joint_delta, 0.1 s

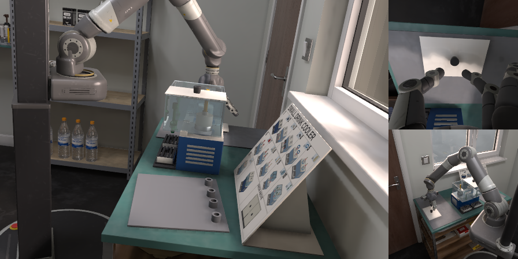R joints 19 40 26 100 -39 52 30, 632 -5 83, 3 -2 -100, 91 -42 3, 40, tips 0 -33 176, 30 122 160, 0 31 178, -30 122 159. Torso joints 729. Base. Camera -69 -1449 507, 39 87 -31, 92 -37 11

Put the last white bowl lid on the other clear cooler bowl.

R481519492487495486520500t500500500i500504496m500500500r500503497 B500500500
